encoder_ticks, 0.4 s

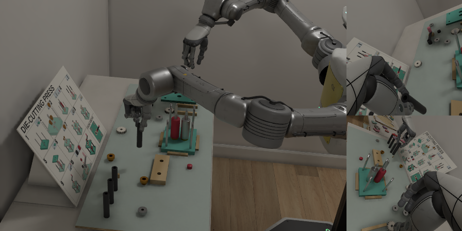R joints 93 81 -73 121 102 -54 13, 595 -206 233, 1 0 -100, 64 77 0, 29, tips 15 28 135, 25 73 136, 7 74 135, -11 44 71. L joints 93 60 -82 89 106 -50 -3, 748 181 173, 0 0 -100, -64 77 0, 4, tips 16 -36 134, 18 -64 135, 7 -48 68, -11 -46 61. Torso joints 589. Base. Camera 561 1412 958, 6 -86 -51, -99 -10 5
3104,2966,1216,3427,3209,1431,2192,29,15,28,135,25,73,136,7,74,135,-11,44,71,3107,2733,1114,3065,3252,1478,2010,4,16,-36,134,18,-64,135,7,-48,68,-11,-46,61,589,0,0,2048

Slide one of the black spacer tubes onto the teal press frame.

3104,2966,1216,3428,3208,1431,2193,29,14,28,135,25,73,136,7,73,135,-11,44,71,3186,2746,1085,3206,3197,1505,2190,0,18,-51,129,20,-49,130,7,-48,68,-11,-45,61,589,0,0,2048
